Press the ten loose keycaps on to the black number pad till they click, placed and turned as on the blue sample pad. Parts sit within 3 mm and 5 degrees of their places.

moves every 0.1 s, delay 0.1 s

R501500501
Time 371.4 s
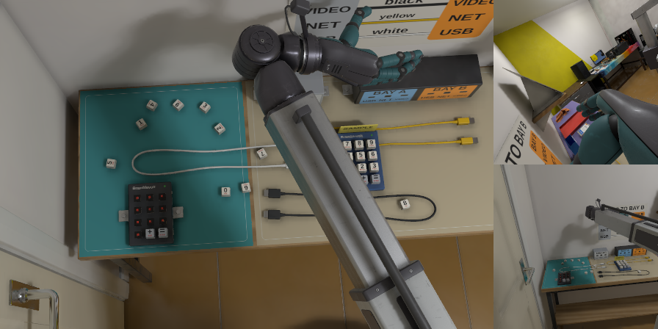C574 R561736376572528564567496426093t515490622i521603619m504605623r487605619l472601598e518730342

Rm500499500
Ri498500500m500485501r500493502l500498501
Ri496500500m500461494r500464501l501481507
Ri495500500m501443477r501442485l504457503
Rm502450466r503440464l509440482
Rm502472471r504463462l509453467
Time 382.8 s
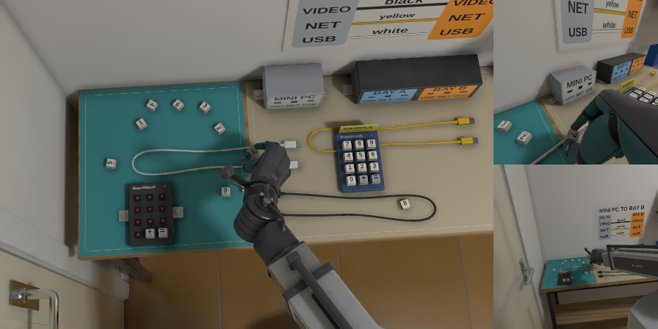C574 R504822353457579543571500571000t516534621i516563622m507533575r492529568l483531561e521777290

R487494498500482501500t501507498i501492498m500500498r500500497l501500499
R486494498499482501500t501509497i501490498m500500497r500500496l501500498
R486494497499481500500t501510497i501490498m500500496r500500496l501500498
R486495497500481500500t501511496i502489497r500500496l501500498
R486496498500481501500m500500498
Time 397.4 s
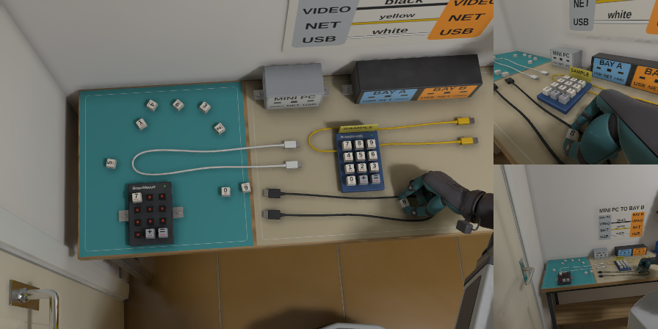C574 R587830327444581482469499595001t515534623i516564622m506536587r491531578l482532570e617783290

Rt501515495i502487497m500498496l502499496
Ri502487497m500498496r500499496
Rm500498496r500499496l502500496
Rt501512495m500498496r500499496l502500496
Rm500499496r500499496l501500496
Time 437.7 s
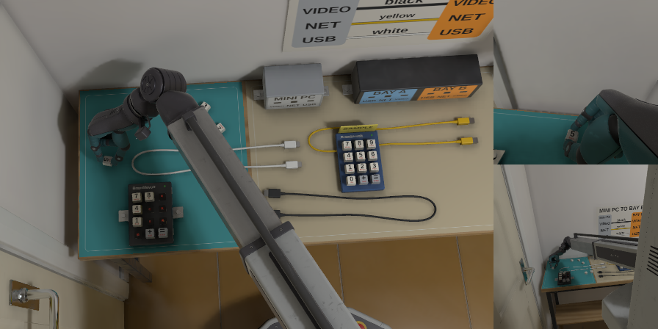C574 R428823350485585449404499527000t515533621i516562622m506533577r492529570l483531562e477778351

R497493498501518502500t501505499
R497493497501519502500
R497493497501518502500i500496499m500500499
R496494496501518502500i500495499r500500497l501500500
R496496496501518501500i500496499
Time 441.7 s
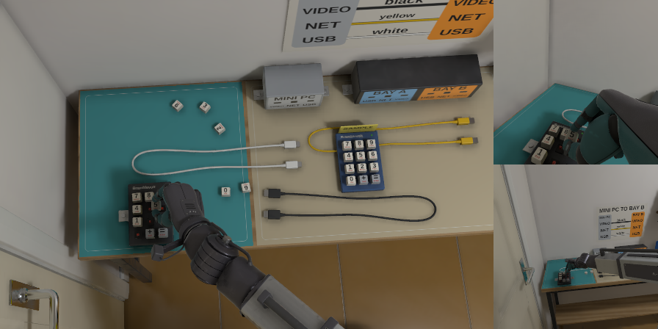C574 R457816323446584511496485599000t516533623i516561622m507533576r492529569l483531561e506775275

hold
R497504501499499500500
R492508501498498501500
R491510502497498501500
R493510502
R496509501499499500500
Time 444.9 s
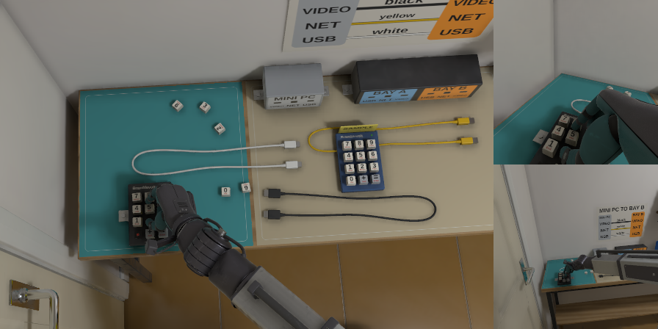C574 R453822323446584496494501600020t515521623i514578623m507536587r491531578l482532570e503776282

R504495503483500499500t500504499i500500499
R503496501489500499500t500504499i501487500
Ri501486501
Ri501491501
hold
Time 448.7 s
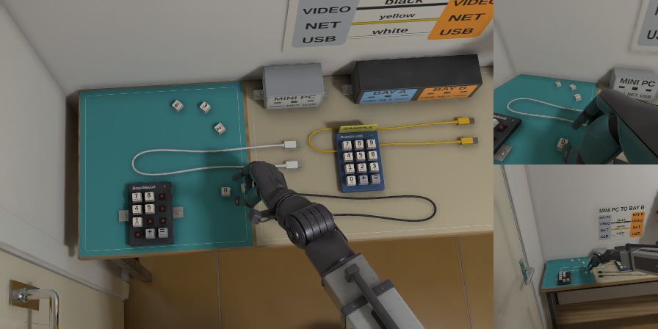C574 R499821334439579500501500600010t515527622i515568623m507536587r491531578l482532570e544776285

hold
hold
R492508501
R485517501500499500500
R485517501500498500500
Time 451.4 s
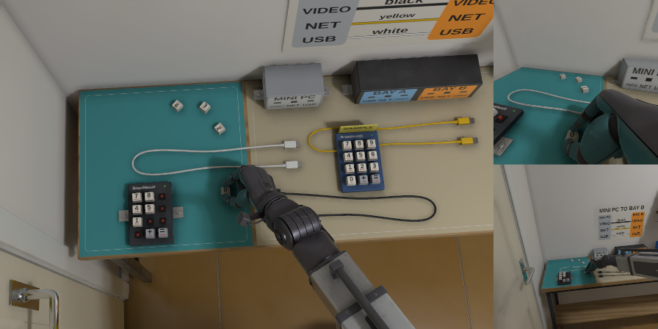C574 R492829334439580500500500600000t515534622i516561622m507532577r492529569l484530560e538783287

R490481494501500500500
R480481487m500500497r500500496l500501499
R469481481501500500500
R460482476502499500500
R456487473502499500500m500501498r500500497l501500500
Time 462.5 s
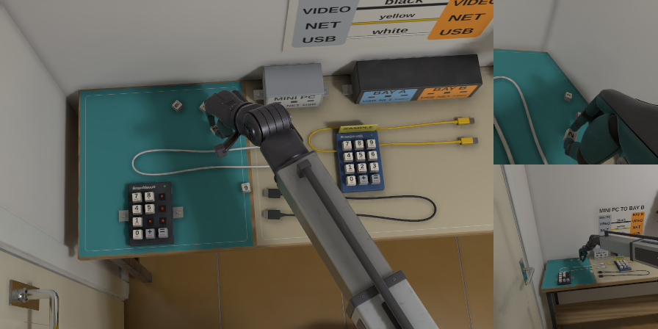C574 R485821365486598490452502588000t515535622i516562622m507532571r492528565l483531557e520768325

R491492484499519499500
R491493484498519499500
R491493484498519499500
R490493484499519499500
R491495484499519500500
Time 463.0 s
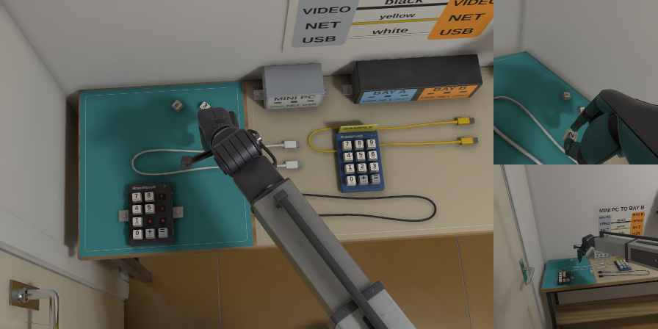C574 R479817356484598493487505599000t515535622i516562622m507532570r492528565l483531556e509764312

R491496484498519500500
R491496485498519500500
R491496485498519500500
R491496484498519500500
R491496484498519500500
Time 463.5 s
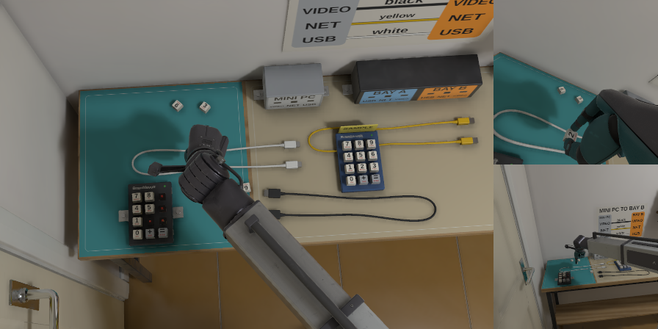C574 R474815347481598496523508597000t515535622i516562622m507532570r492528565l483531556e497762302

R490497484498519500500
R490498484498519500500t502513496r500501498
R491498484498519500500
R491498484498519501500
R491499484498519501500
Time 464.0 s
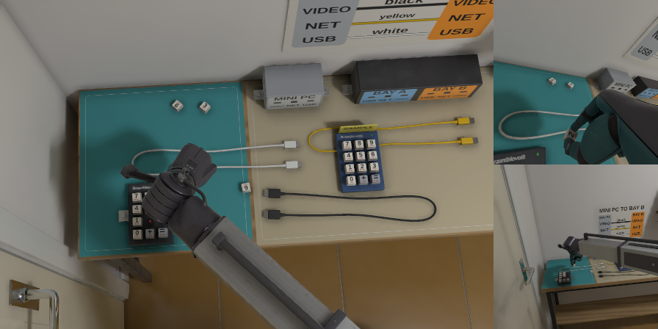C574 R468813338479598501557511582000t516536622i516563622m507532570r492529564l483531556e484760296

R491500484498519501500
R490500484499519501500
R490500484499518501500
R491500484498519501500
R491500484498519501500
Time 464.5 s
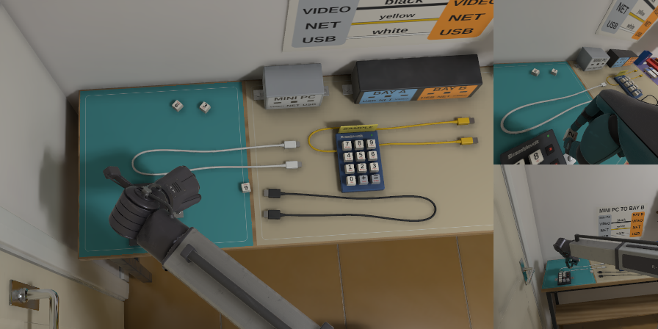C574 R462813328478597507584515552000t516536622i516563622m507532570r492529564l483531556e472759292

R490500484499519501500
R490500484499518502500
R490501484499518502500
R491501486499518501500
R492501487499516501500
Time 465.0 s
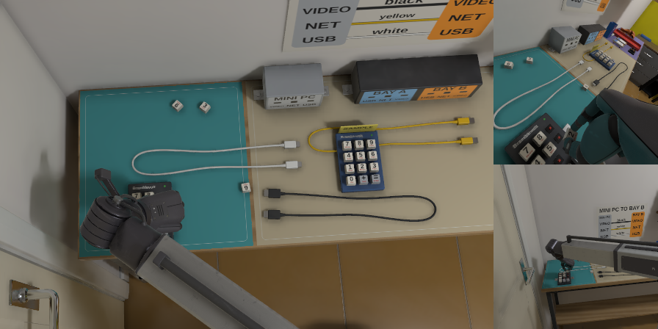C574 R457814319479597514596518522000t516536622i516563622m507532570r492529564l483531556e461759289

R494502490499512501500
R496502493499509501500
R498501496499505501500
hold
hold
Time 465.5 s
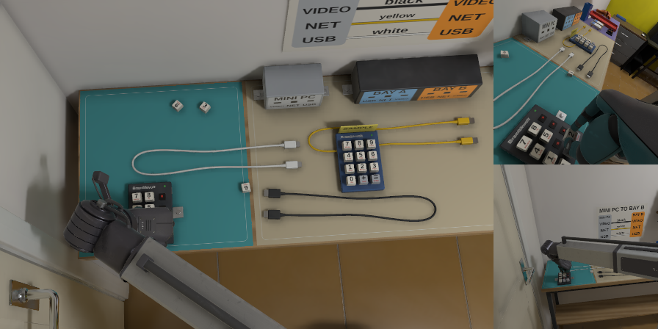C574 R454814315480597517598519504000t516536622i516563622m507532570r492529564l483531556e458760289

hold
R499505503
R497510505
R496513506
R497513505500499500500
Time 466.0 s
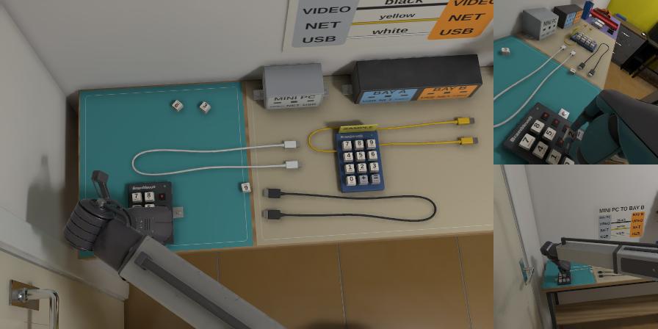C574 R453818316480597516598519505000t516536622i516563622m507532570r492529564l483531556e457763290

R499511503
R500508502
R500507501
R500507501
R501505501
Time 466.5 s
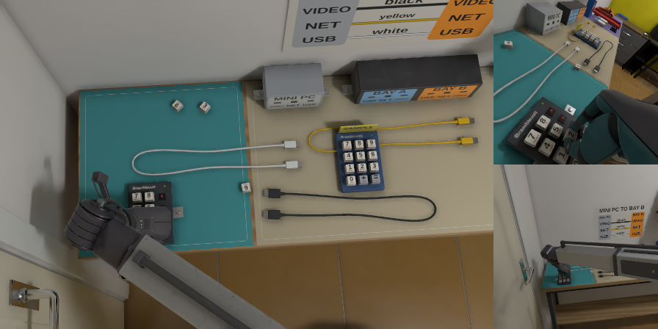C574 R452824317480597516598519505000t516536622i516563622m507532570r492529564l483531556e456767291

R501503501t502509496i501491498
Rt500503499i500497500r500500499
Rt500499500i500501500r500500501
Rr499500500
Rt500499500i500501500r500500499
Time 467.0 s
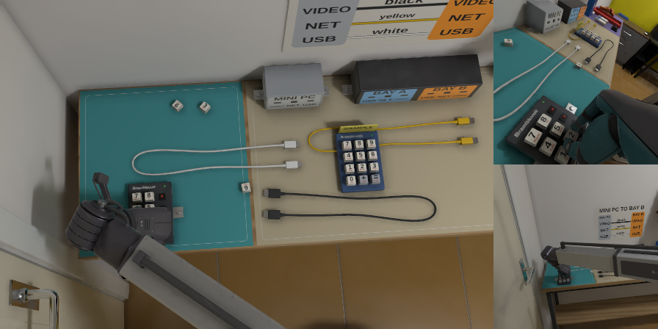C574 R452824317480597516598519505000t516535622i516564622m507532570r492529564l483531556e456768291

Rt500499500i500501500r500500499
Rt500497500i500503500
Rt500495500i500504500
Rt500495500i500502500
Rt500495501
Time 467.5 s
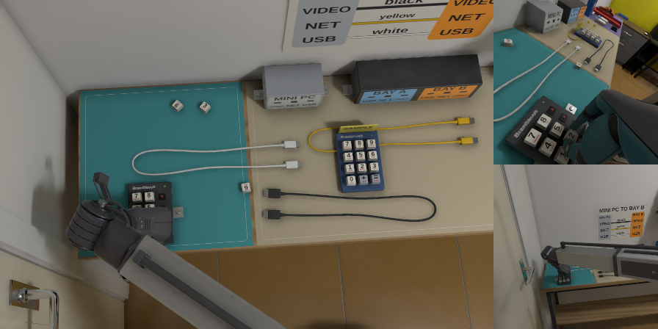C574 R452824317480597516598519505002t516533621i516567623m507532570r493529564l483531556e456768291

Rt500495501i500498500
hold
Rt499495501i500497500
Rt499494501
R500499500
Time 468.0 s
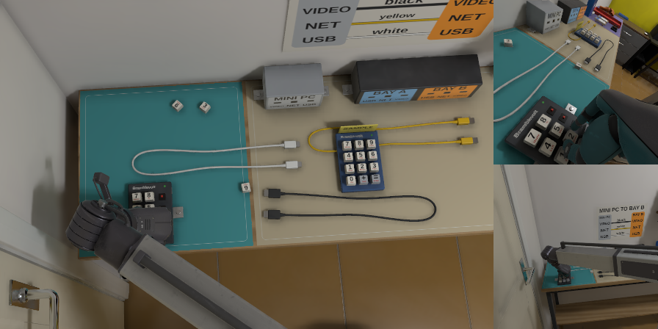C574 R452824317480597516598519505001t516532621i516564623m507532570r493529564l483531556e456768291

R500498500t499494502
R500497501t499494502
R500495501
R500493500t500499500i500502500m500502505r500500503l500500506
R499493499t500499499i499503500m500501506r500499506l500500505
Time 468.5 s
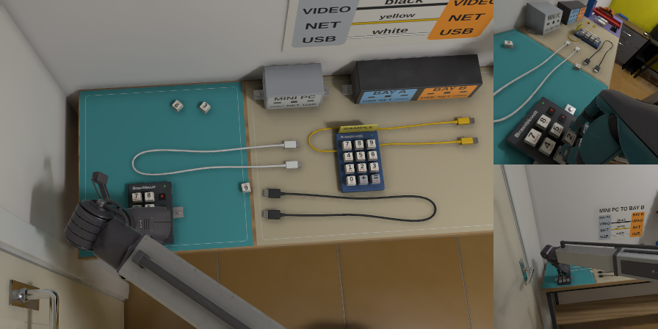C574 R452822317480597516598519505007t515526623i516564623m507532571r493529565l483531557e456766291

R498494499t500500499i499504500m499502511r499501509l500501509
Rm499502511r499501506l500500504
Ri500502500m499501506r499501504l500500506
R501499501m500501503r500501503l500500505
Ri500501500m500501503r500501503
R500499501r500501502
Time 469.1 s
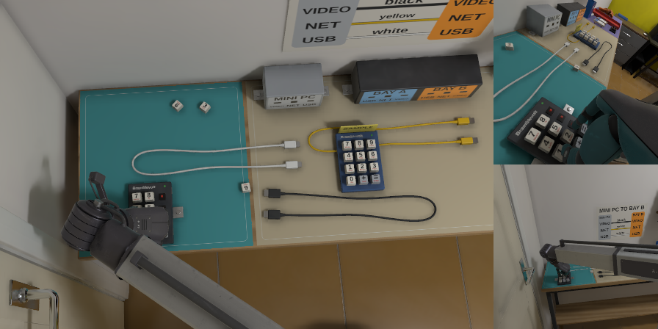C574 R451820317480597516598519505010t515526622i515568623m506535584r492530576l482531568e455765290

R495500501m500501502r500501502l500501502
R490500501m500501501
R493502501
R498503501l500501501
hold
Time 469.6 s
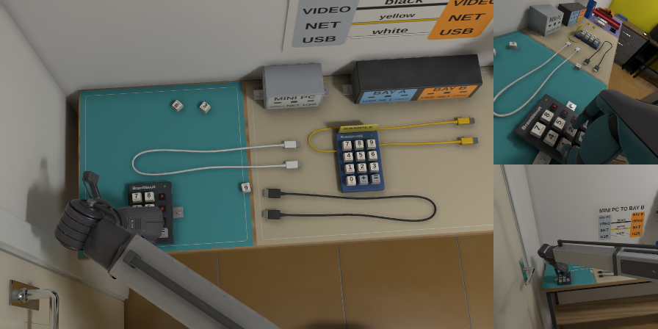C574 R448821317480597516598519505011t515526622i515569623m506536587r492531578l482532570e452765291

R501501500
R501501500
hold
R500500502
hold
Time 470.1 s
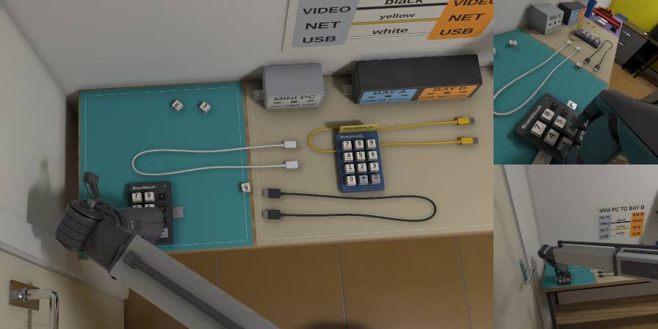C574 R448822317480597516598519505011t515526622i515569623m506536587r492531578l482532570e452766291

hold
R501499501
R501497501
R502495501
R506496500
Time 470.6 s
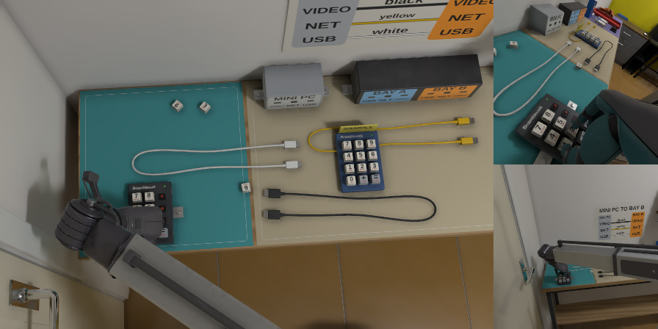C574 R449820317480597516598519505011t515526622i515569623m506536587r492531578l482532570e453765291

R511499499
hold
R503500501
R501500501
hold
R499500501
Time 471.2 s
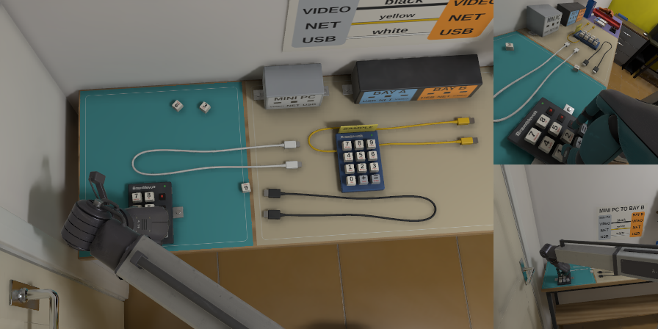C574 R451820317480597516598519505011t515526622i515569623m506536587r492531578l482532570e455765290

R492500501
R486500501
R489502502
R496505501
R500507501
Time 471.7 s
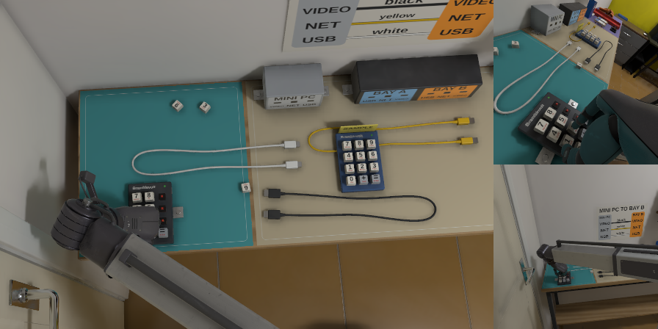C574 R446822317480597516598519505011t515526622i515569623m506536587r492531578l482532570e451766291

R501509501
R500509501
Ri500502500
Ri500503500
hold
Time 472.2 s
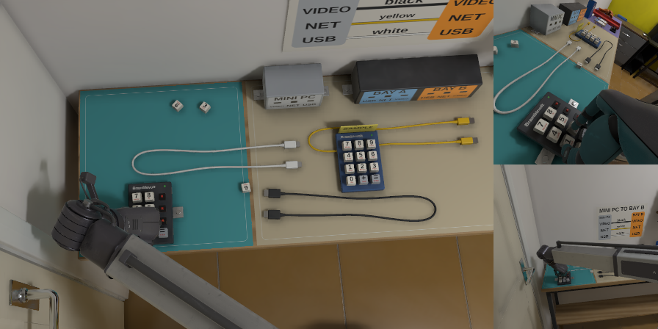C574 R447822317481597516598518505010t515526622i515567623m506536587r492531578l482532570e450767291

R499506501i499504500
R499495501
R500483503500499502500t500501500i499503500
R507478511502496501500i500499500
R514482521504492499500
R520488531506489498500
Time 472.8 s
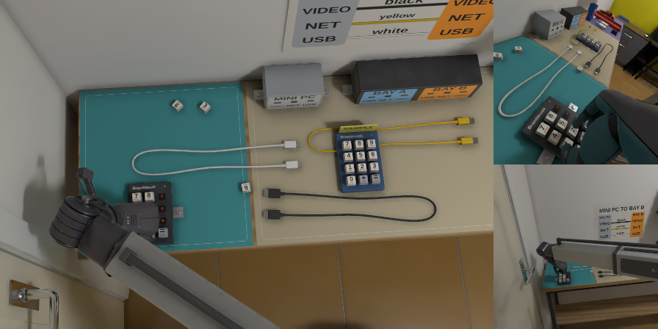C574 R448816320480596517598519510011t515527622i515569623m506536587r492531578l482532570e454760293

R524492539507486498500i500499500
R525495541508485499500
R525497541509485499500
R525500540509485499500
R525503540509485500500
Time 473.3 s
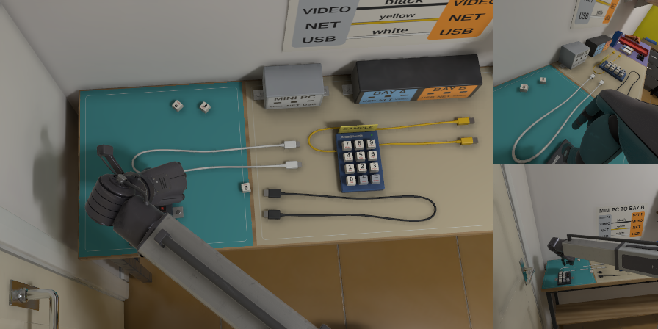C574 R461812341477594525592512538010t515527622i515568623m506536587r492531578l482532570e470761301

R526505541509485501500
R526506540508485501500
R526508539508485501500
R525510539509485502500
R524511537508485503500
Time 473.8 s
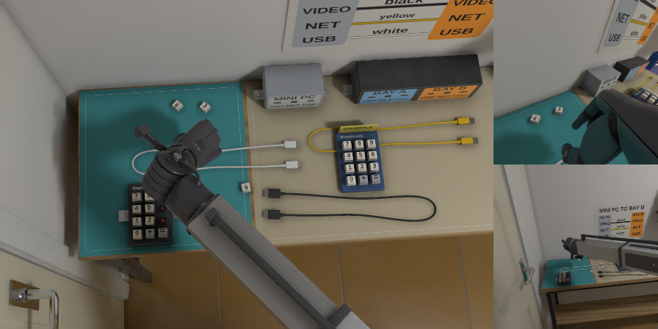C574 R475815363468590531577505564010t515527622i515568623m506536587r492531578l482532570e491769311

R522510534507487503500
R518509527506490502500
R513508520505492502500
R507504510
hold
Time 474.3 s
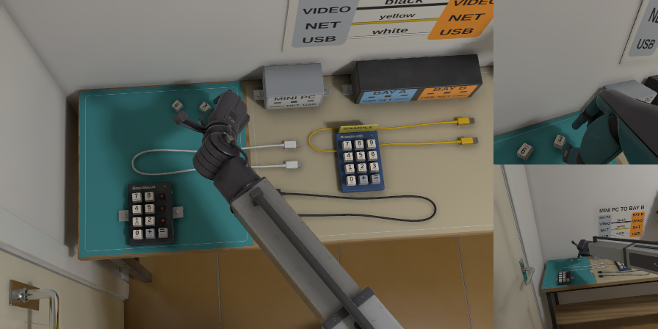C574 R484820378459585533562500579010t515527622i515568623m506536587r492531578l482532570e505775319

R501500501
hold
R500502502
R496510504
R492518507
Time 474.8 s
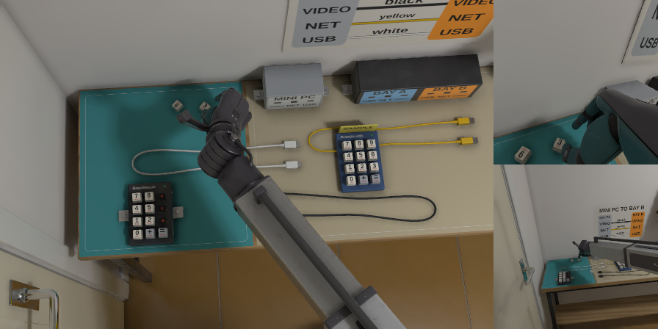C574 R483822379459585533562500578010t515527622i515568623m506536587r492531578l482532570e504777319

R491518508
R493515506
R497511504
R499507502t500501500i500498500
R500503501t500503499i501495499m500500499r500500499
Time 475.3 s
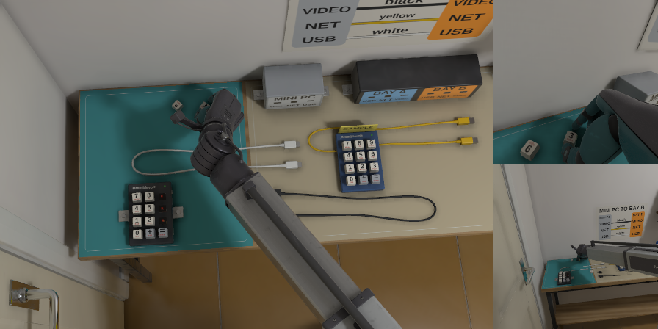C574 R480829382459585533562500578010t515527622i515568623m506536587r492531578l482532570e501784322

R500501501t500508498i501491498m500499496r500499496l501499498
Rt500501500i500499500m499500500r499500500l500500501
Rt500502501i500499500m500500501l500500501
Rt500500501i500504500r500500501
Rt501507498i501497499m501499498r500499497l501500498
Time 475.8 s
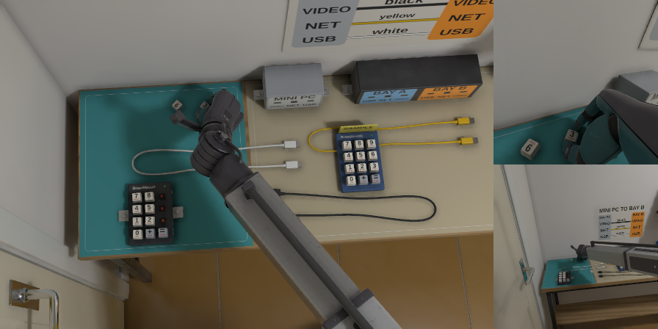C574 R480830382459585533562500578003t515531622i516563622m506536586r491531578l482532570e501784322

Rt500506499m500498496r500499496l502499496
Rt500503499i500499500m500498496r500499496
Ri500499500m500498496r500499496l501499496
Ri500498500m500499496r500499496l501500497
Rm500499496r500499496
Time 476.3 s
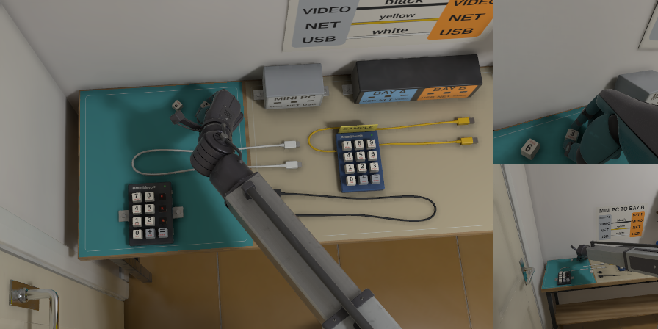C574 R480830382459585533562500578000t515534621i516564622m507534581r491530573l483531564e501784322

R501499500r500500496l501500498
R501493500m500500497
R500485499500499500500r500500497
R498482490498496501500
R495482479497492502500
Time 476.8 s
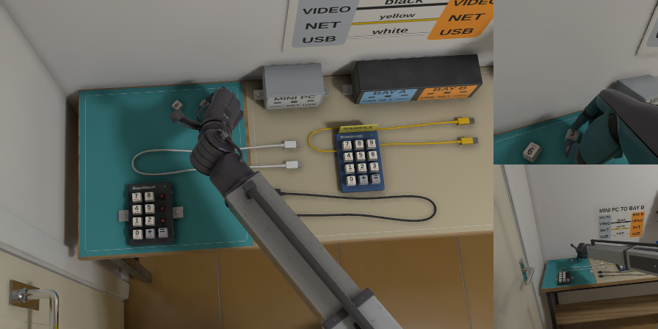C574 R479824379457585531560501580000t515534621i516564622m507533577r492529570l483531562e502779321

R492482468496488503500r500500498
R490483460495486503500
R490487457494485503500t500503499i500497499
R489489456494484503500t500504499i500495499m500499498r500500497l501500499
R489492455494483503500t501505499i501494499m500499496r500500496l501500498
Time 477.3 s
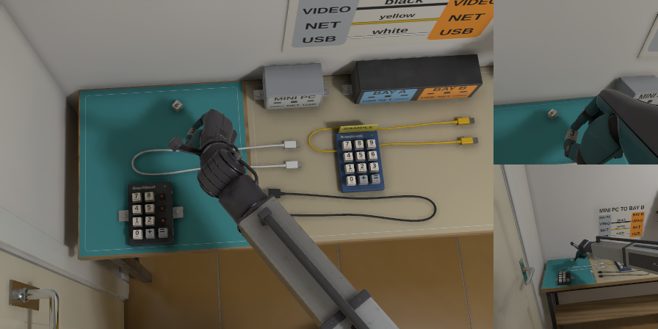C574 R473816357448584511537511592000t515534621i516563622m507533576r492529569l483531561e508769306

R488495455493483502500t501507498i501493499l501500498
R488497454493483501500t501508497i501493498m500500496r500500496l500500498
R488499455493483501500t501508497i501492498r500500496l500500498
R489501458493484501500t501511497i502489497
R489503462493486501500m500500499
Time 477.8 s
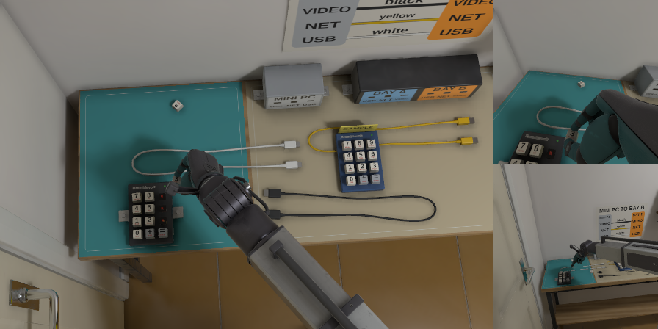C574 R466815331446583485507522597000t516535621i516562622m507533571r492529565l483530557e510765293

R491504469494488501500
R495504479496491500500
R498503489
R499501497
R500500500
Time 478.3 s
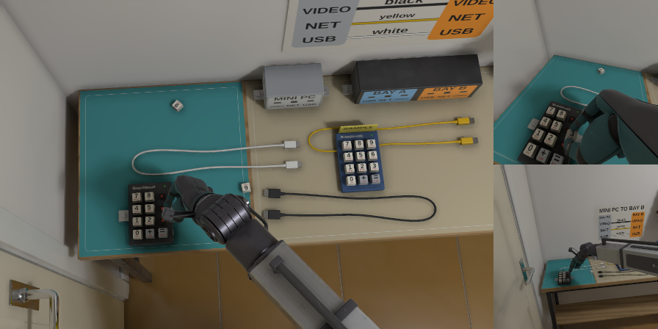C574 R462816320449582474495527596000t515535621i517562622m507533571r492529564l483530557e510766289

hold
R500501501
R497504499
R495508497
R494510497
R495510497500501500500
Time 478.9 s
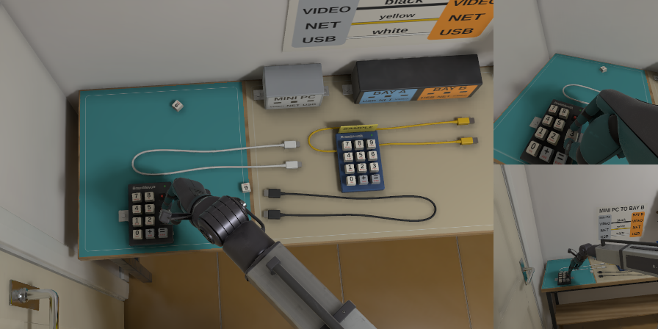C574 R461819319449582474495528596000t515535621i517562622m507533571r492529564l483530557e508768288

R497509498
R499508500
R500507501
R500506501
R500504500
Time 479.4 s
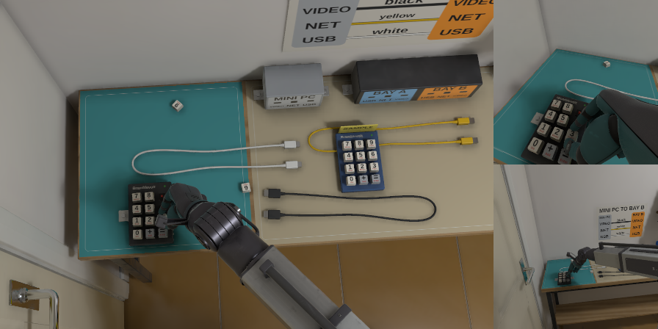C574 R459823318449582474496528596000t515535621i517562622m507533571r492529564l483530557e507772287

R501503500t501508497i500492498
Rt500503499i500497499
Rt500499500i501500500r500501500
Ri501501500r500500501
Rt500499500r500499500
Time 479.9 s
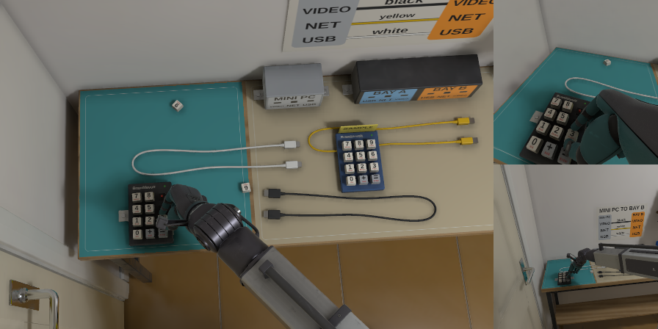C574 R459825318449582474496527596000t515534621i517564622m507533571r493529565l483530557e507773287

R500500501t500498500i500501500r500500499
Rt500497500i500502500r500500499
Rt500496500
hold
Rt500496501i500499500
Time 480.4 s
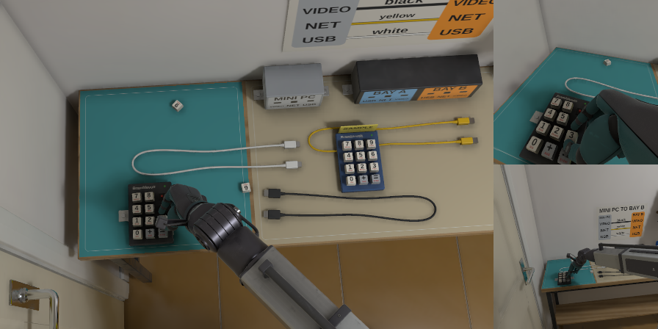C574 R459825318449582474496527596002t516532621i517566622m507533571r493529565l483530557e507773287

hold
R501499501t499496501
Ri500499500
R501498500t499496501i500498500
R501496500i500497500
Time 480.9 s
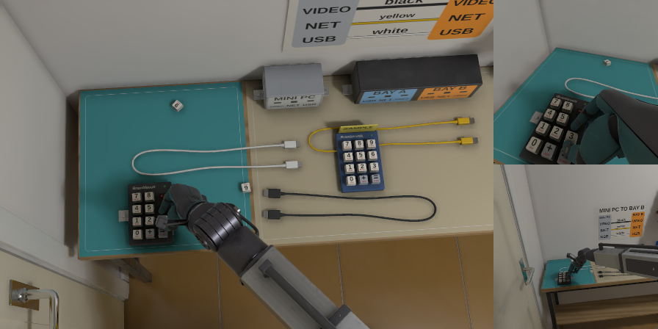C574 R459824319449582474496527596002t516531621i517565622m507533570r493529565l483530557e507772287

R501494500
R502493500t500497500i499501500m500500503r499500503l500500504
R503493499i499504500m500501510r499499506l500501508
R504494498t500498500i499505501m500501506r499501509l500501506
R503496498i499505500m500503510
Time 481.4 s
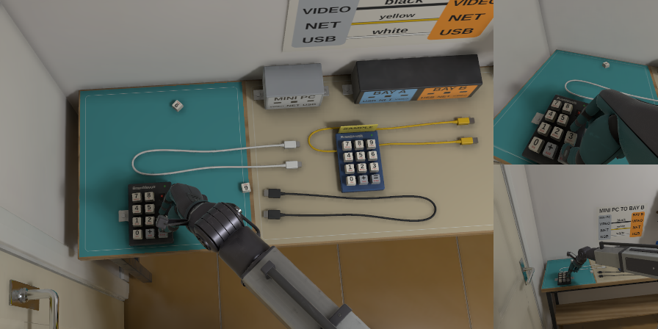C574 R460821318449582474496527596007t515527622i516565622m507533577r492528570l482531562e508770286

R502499500m500502507r500502505l500500505
Rm499502507r500502504l500501506
Rl500501506
R500500499m500501502l500501502
R499499492l500501502
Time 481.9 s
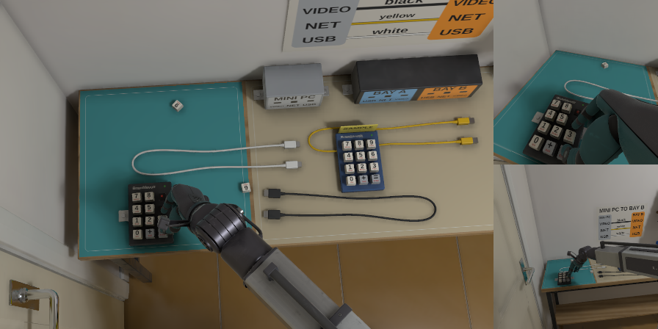C574 R460820317449582474496527596012t515526622i515569623m506536586r492531578l482532569e508769286

R498499486
R498502490
R499505497
R500508500
R499511500
